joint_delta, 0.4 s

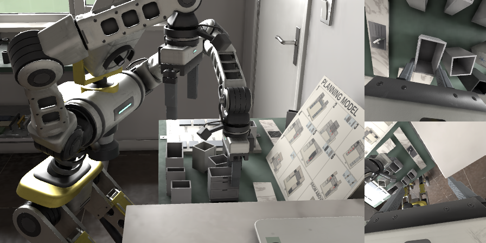R joints 163 35 -132 82 -38 108 -146, 368 -238 329, 0 0 -100, 0 -100 0, 110. L joints 126 -1 -123 81 -45 70 -93, 434 -39 64, -1 0 -100, -41 91 0, 49. Torso joints 221. Base. Camera 651 -1025 648, -31 86 -40, 94 34 0

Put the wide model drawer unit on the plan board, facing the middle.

R500498501496501502499500 L602532503477581586606494 T498 B500500500
